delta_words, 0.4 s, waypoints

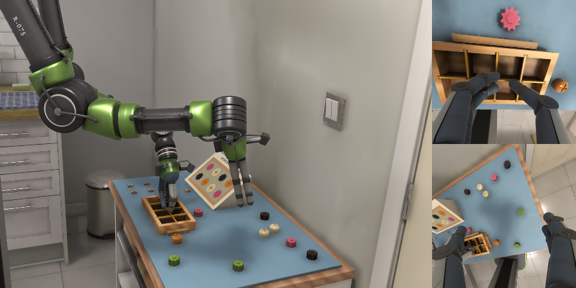R 84 434 1037, 23 94 26, 10 24 -97, 126, tips 0 -75 146, 12 74 147, -12 74 147. L -113 626 1273, 3 100 -6, 38 -7 -92, 15, tips 0 17 145, 12 -15 146, -12 -15 146. Base. Camera 683, 2 31 95, 100 -5 0

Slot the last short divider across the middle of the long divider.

R right 0 L down 4 tipaway 0 open 10t500505500i500492502m500492502 B500500500
